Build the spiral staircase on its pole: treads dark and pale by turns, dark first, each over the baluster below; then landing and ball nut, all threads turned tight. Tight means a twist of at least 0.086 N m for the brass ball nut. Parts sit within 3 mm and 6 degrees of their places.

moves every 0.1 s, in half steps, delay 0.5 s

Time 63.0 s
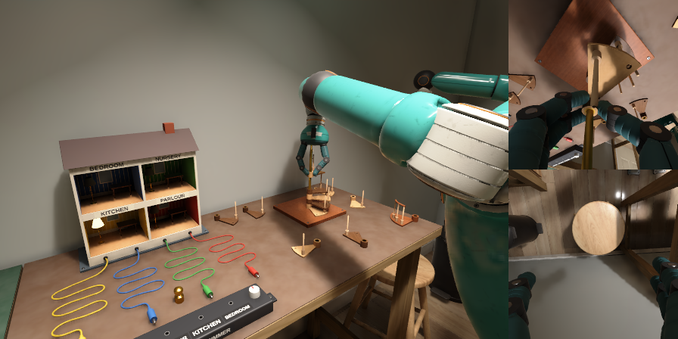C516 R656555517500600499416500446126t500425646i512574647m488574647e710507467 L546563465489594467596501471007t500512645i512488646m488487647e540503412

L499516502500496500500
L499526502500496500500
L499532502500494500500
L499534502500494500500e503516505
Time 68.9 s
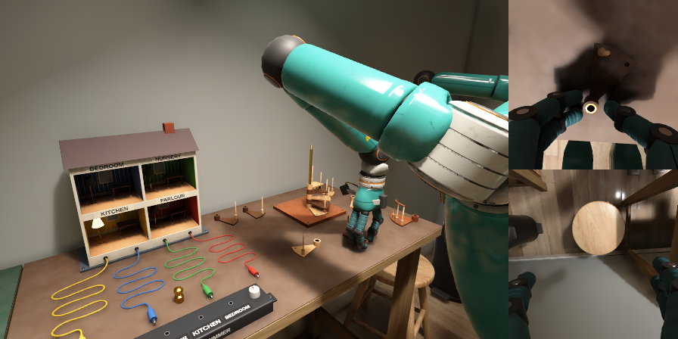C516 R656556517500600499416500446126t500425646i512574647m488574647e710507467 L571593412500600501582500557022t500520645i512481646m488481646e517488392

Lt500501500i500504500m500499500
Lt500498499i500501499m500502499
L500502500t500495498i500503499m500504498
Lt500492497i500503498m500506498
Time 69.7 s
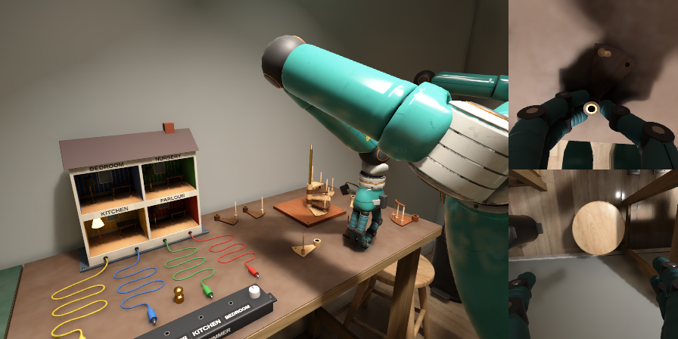C516 R656555517500600499416500446126t500425646i512574647m488574647e710507467 L571593412500600501582500557011t500515646i512488647m488487647e517488392

L490418553500506500500
L487412569500508500500t500494498m500506498e499466475
L485412577500510500500e505474485
L486412579500510500500i500504498e508482494
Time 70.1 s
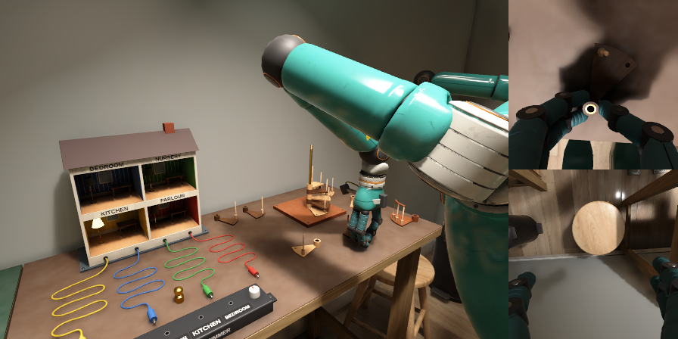C516 R656555517500600499416500446126t500425646i512574647m488574647e710507467 L571592412500600501582500557009t500513645i512488646m488487647e517487391

L486414579500510500500t500493497e512486502
L484412579500512500500e517488507
L484412579500514500500e521490513
L486412579500514500500i500505498m500506497e529492521
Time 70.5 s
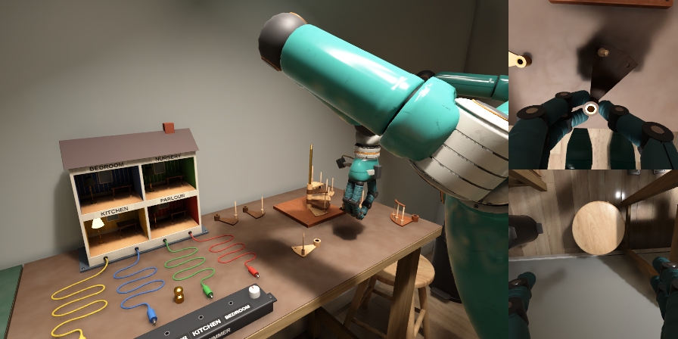C516 R656555517500600499416500446126t500425646i512574647m488574647e710507467 L569575421500600501584500554008t500513645i512488646m488488646e515479385

L484414579502512501500t500493497m500507497e534492525
L468426578502510501500e530500526
L448442574502510501500e523510528
L435472556500508500500e509516519
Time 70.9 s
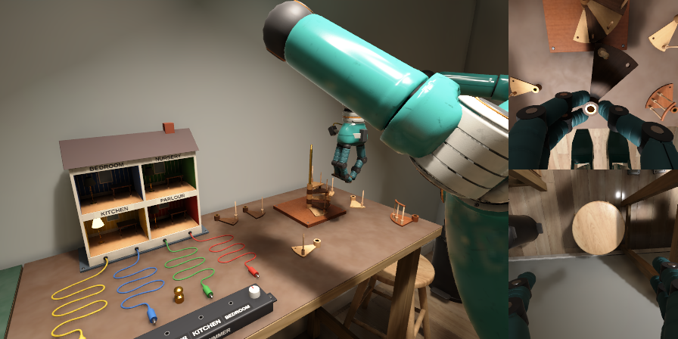C516 R656555517500600499416500446126t500425646i512574647m488574647e710507467 L566555438500600501588499547008t500513645i512488646m488488647e518476385

L432500538
L443510522
L460508513
L479504506
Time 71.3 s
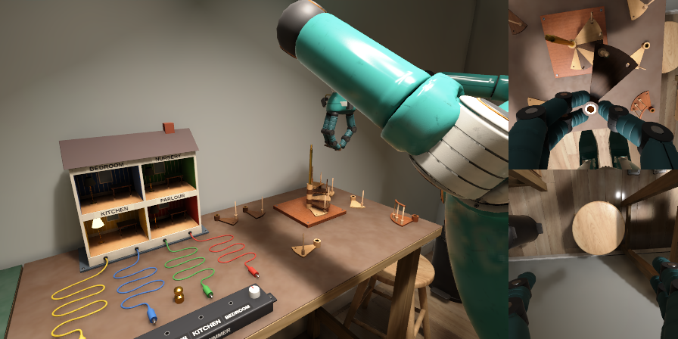C516 R656556517500600499416500446126t500425646i512574647m488574647e710507467 L562537455501600501592499538008t500513645i512488646m488488646e524475390

L493502502501502502500
hold
hold
L502506501499496502500
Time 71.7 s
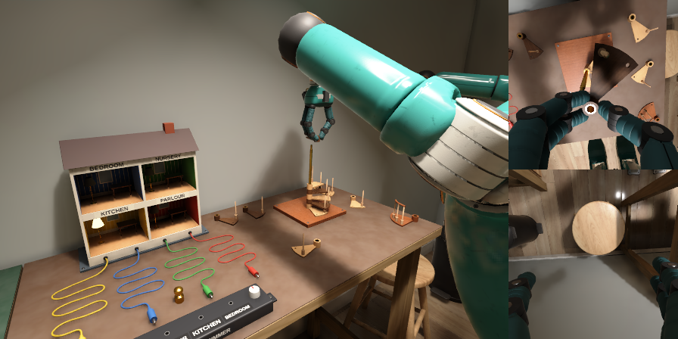C516 R656555517500600499416500446126t500425646i512574647m488574647e710507467 L548534464501600501594499535008t500513645i512488646m488488646e525479393

L502512501496496505500
L502514501t500495498i500504499m500506498
L502516501i500503499m500505498
L500518500
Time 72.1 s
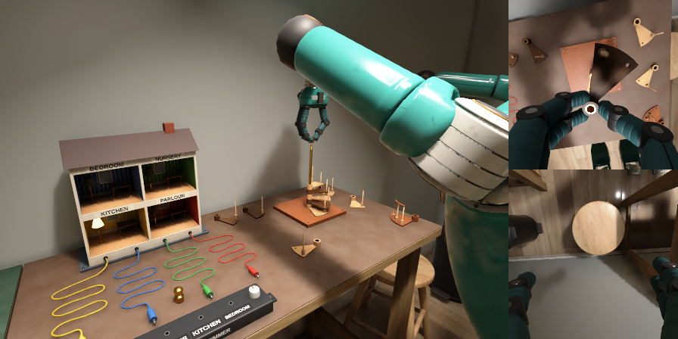C516 R656555517500600499416500446126t500425646i512574647m488574647e710507467 L546535465500600501594500534008t500513645i512488646m488488646e524479393

L500520500
L500524500t500496498
L500528500498498499500
L499530502491498495500
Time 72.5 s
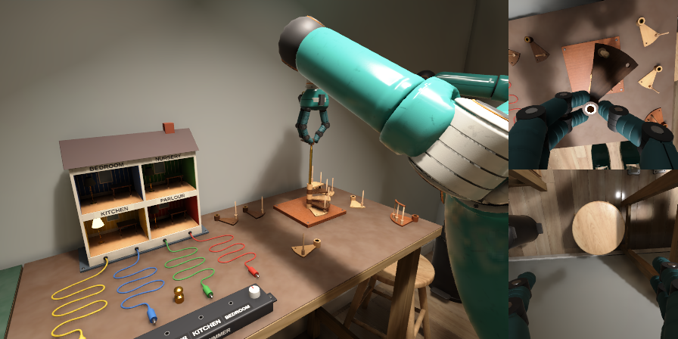C516 R656555517500600499416500446126t500425646i512574647m488574647e710507467 L546537465498600500593502536008t500513645i512488646m488488646e525480394

L499530504484500491500m500504499
L499532504478500489500
L499532504478500489500
L499532504478500489500
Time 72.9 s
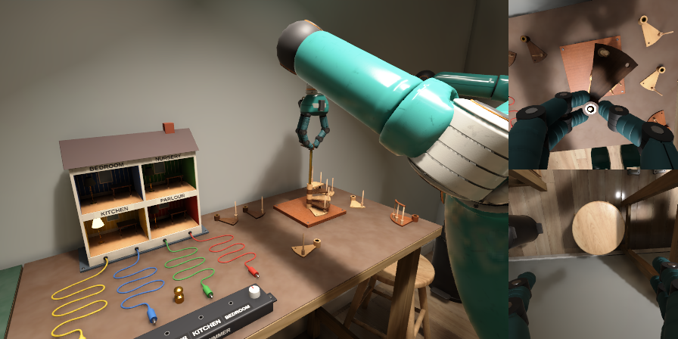C516 R656555517500600499416500446126t500425646i512574647m488574647e710507467 L546541465498600500593502536008t500513645i512488646m488488646e524482395

L499532504478500491500
L499534504480500492500
L499532504480500490500
L499520502487500494500t500496499i500502499m500506497
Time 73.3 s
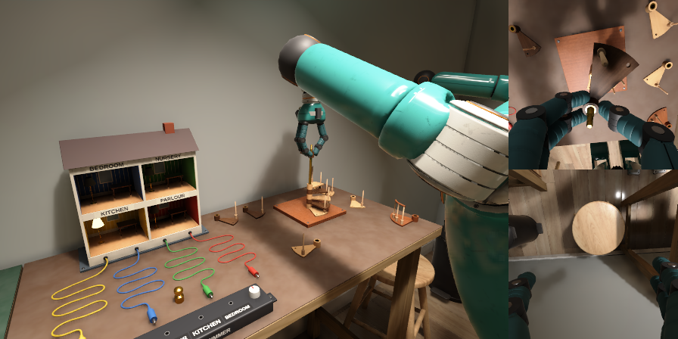C516 R656555517500600499416500446126t500425646i512574647m488574647e710507467 L546548465503599489593501536008t500513645i512488646m488487647e526488400

hold
hold
L500504500t500495498i500503499m500507497
L501506502t500490496i500507498m500511496
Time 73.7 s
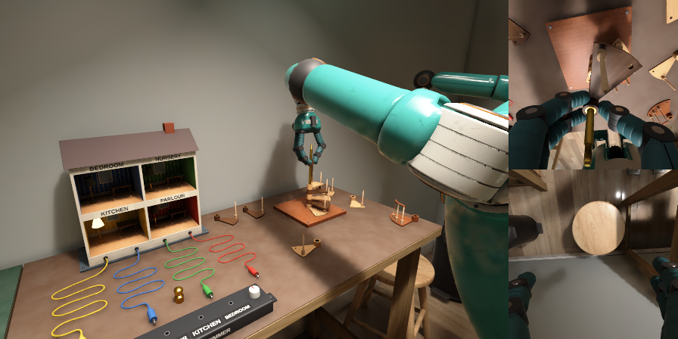C516 R656555517500600499416500446126t500425646i512574647m488574647e710507467 L546555466511596473593500536008t500513645i512488646m488487647e532498407

L501508502t500486494i500510497m500514494
L499508502500502500500
L499506502500508500500i500511496
L501504502500512500500
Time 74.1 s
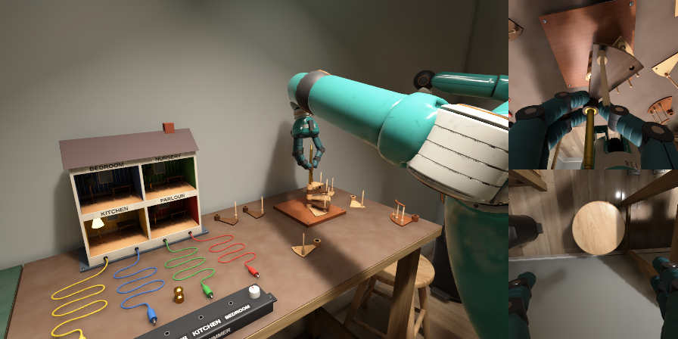C516 R656555517500600499416500446126t500425646i512574647m488574647e710507467 L546557466513594467593500536009t500513645i512488646m488487646e536502410

L501504502500514500500
L501502502500514500500
L501502502500512500500
L501502502500510500500
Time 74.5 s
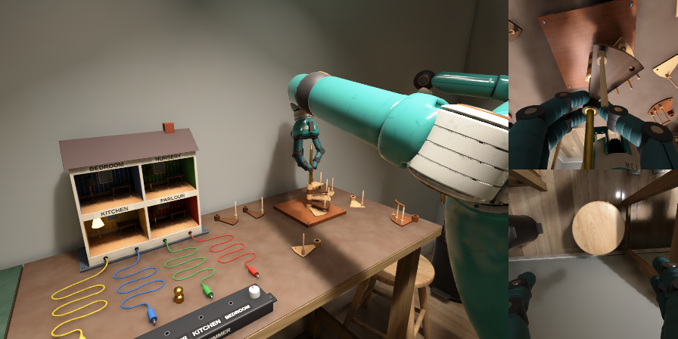C516 R656555517500600499416500446126t500425646i512574647m488574647e710507467 L546558466513594467593500536007t500512644i512488646m488487647e536503410

L501506502
L499508502
hold
hold
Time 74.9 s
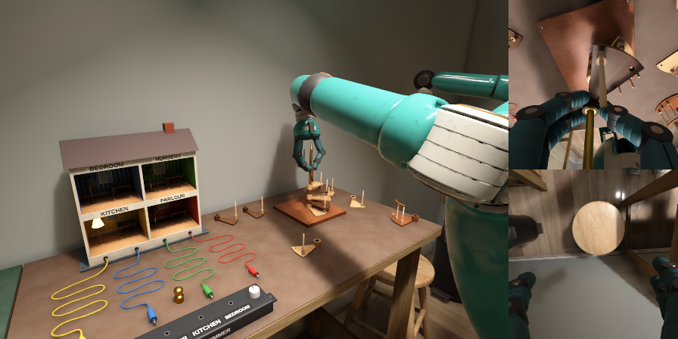C516 R656555517500600499416500446126t500425646i512574647m488574647e710507467 L546559466509594466596500527007t500512644i512488646m488487647e538504411

hold
L499508502501496498500
L500516500501494498500
L500526500500494500500
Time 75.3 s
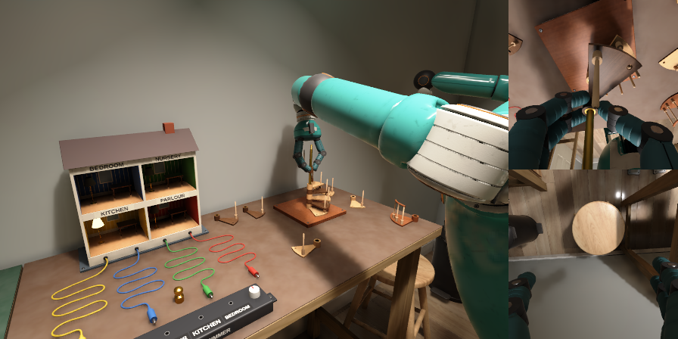C516 R656555517500600499416500446126t500425646i512574647m488574647e710507467 L546560466508594466597500523007t500512644i512488646m488487647e538504411

L499532502500494500500
L499536502500492500500
L500534500500494500500
L500524500500496500500
L500514500
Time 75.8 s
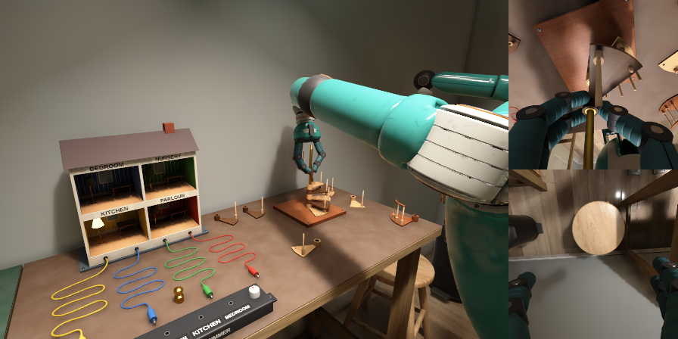C516 R656555517500600499416500446126t500425646i512574647m488574647e710507467 L546561466509594466597499525007t500512644i512488646m488487647e537505411

L500506500
hold
hold
L500502500t500494497i500505498m500508497
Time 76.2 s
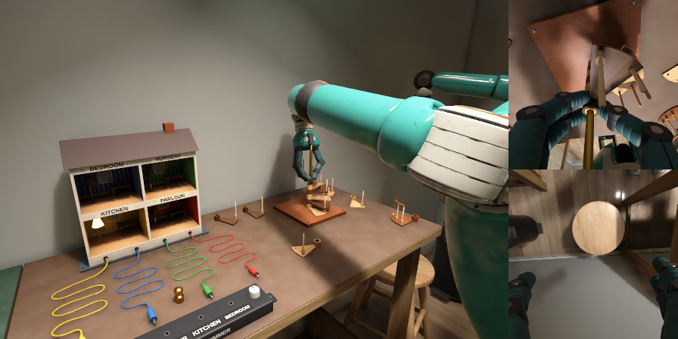C516 R656555517500600499416500446126t500425646i512574647m488574647e710507467 L546568466511594467595500530007t500512644i512488646m488487647e535508411

L500500500t500499500i500501500m500500501
Lt500502500i500498500m500498500
L500498500t500503500i500497500m500497500
Lt500504500i500496500m500497499
Lt500508500i500491500m500492499
L500500500t500508501i500492501
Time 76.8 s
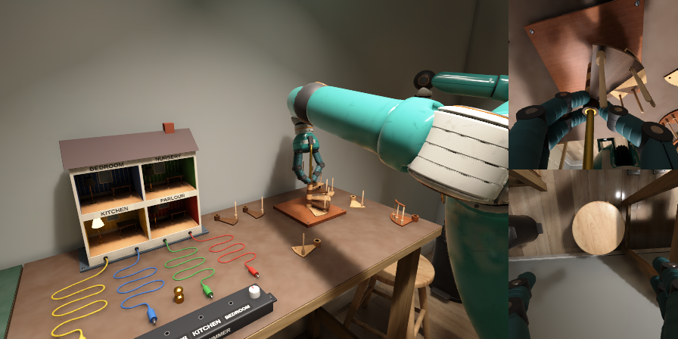C516 R656555517500600499416500446126t500425646i512574647m488574647e710507467 L546570466511594467595500531007t500512644i512488646m488487646e535509411

Lm500494500
hold
L499488504t500507500i500493500m500493500
L496466513t500507500i500493500
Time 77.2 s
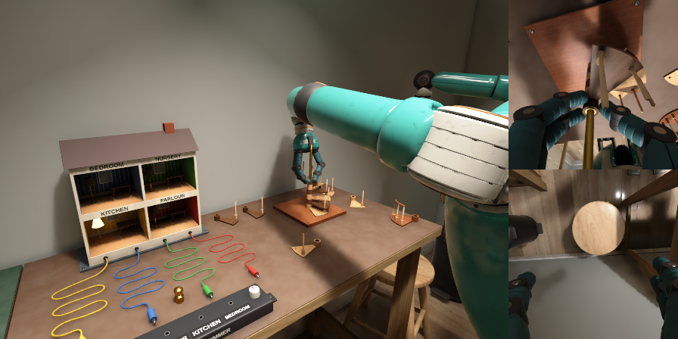C516 R656555517500600499416500446126t500425646i512574647m488574647e710507467 L546569466511594467595500531013t500516645i512486646m488484647e535508411

L496440513
L498416499
L501418482
L506452460e450438464
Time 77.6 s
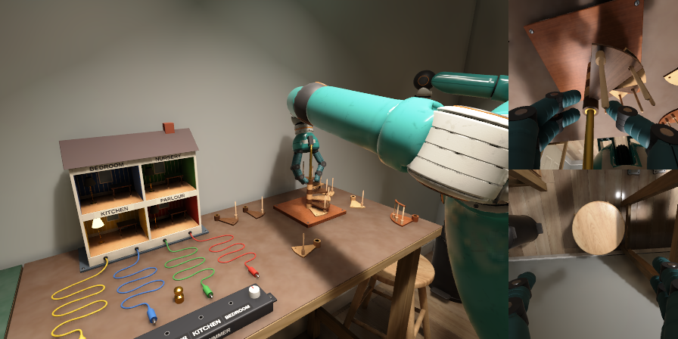C516 R656555517500600499416500446126t500425646i512574647m488574647e710507467 L546569466511594467595500531028t500523646i512478647m488477646e535509411

L510486447
L511494443
L513496443500496500500
L513492435504474501500
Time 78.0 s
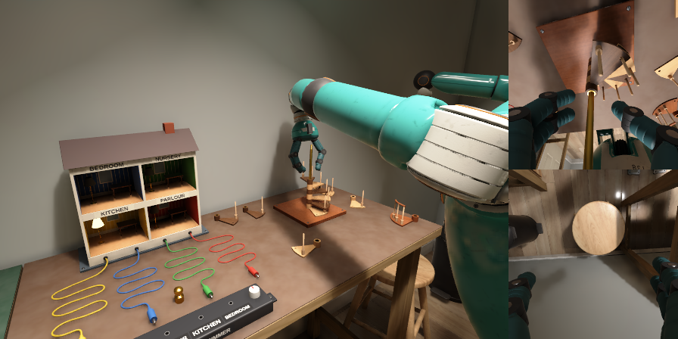C516 R656555517500600499416500446126t500425646i512574647m488574647e710507467 L545557468511594467595500531041t500530646i512472647m488471646e539505412

L514494425508450502500
L512494420509430505500e431452404
L512496420510418507500e443450399
L511504424509414511500e455454401
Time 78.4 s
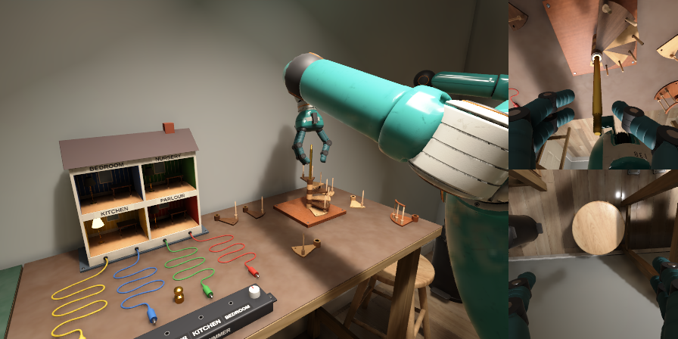C516 R656555517500600499416500446126t500425646i512574647m488574647e710507467 L547551457511594467595500530041t500530646i512471647m488471646e528493403

L507510429507412511500e467462409
L498522437505412512500e478470422
L494530444502412513500e489474438
L490540451500414515500e489488455
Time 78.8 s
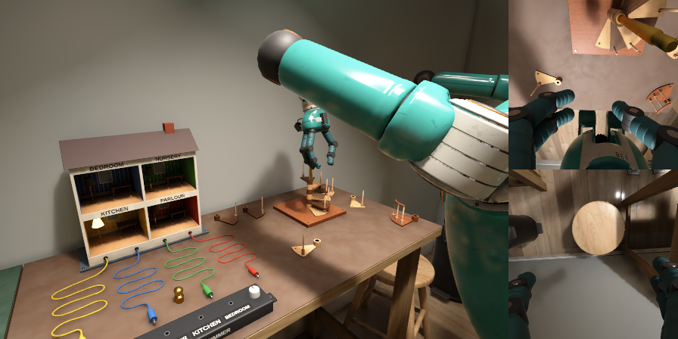C516 R656555517500600499416500446126t500425646i512574647m488574647e710507467 L550550442518596477580500560041t500530646i512471647m488471646e513484387

L484548457498412514500e489504474
L479554466496412513500e488514490
L475560472494414513500e494512505
L474562475492424512500e492518512
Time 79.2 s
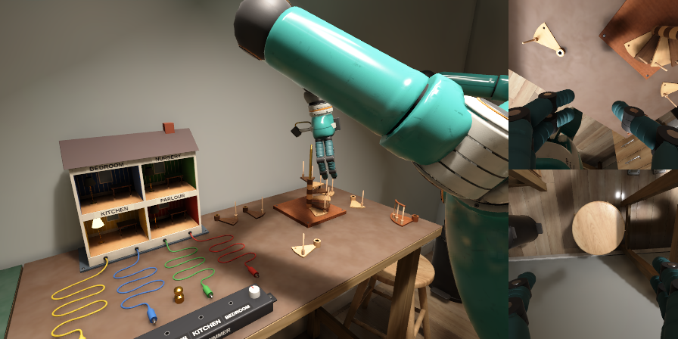C516 R656555517500600499416500446126t500425646i512574647m488574647e710507467 L551552428519598496527499596041t500530646i512471647m488471646e505476366

L473560477493436510500e488528513
L477552480494458505500
L482540484497476503500
L490522491499490502500
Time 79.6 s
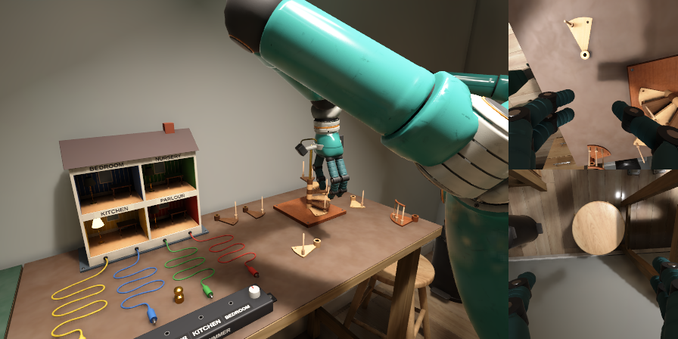C516 R656555517500600499416500446126t500425646i512574647m488574647e710507467 L547562419508600504462499593041t500530646i512471647m488471646e503475359

hold
hold
L500526500t500496500i500504500m500503500
L500552500t500495500i500505500m500504500
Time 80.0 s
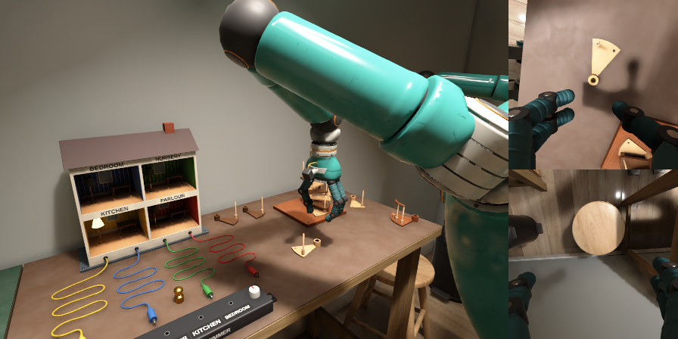C516 R656556517500600499416500446126t500425646i512574647m488574647e710507467 L541575414501600502425499566041t500530646i512471647m488471646e501480361

L500556500t500495500i500505500m500504500
L500548500t500495500i500505500m500504500
L501538498t500495500i500505500m500504500
L500528500t500495500i500505500m500504500e502510515
